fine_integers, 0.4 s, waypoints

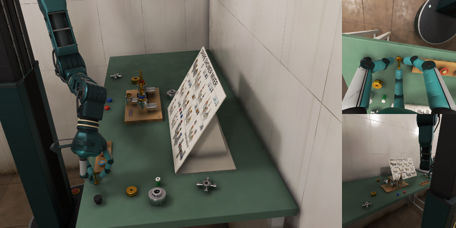R 256 -432 885, 0 0 -100, 27 96 0, 26, tips 0 -21 152, 18 11 153, -18 10 152. Base. Camera 519 -1222 1544, -3 86 -50, 100 0 -5
25649,-43231,88482,4348,31099,68,2579,0,-2127,15209,1847,1066,15276,-1818,1050,15234,0,0,0

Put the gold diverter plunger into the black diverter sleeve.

25604,-43232,87877,4337,31091,29,2505,0,-2118,15236,1689,989,15274,-1719,1006,15232,-5,0,1
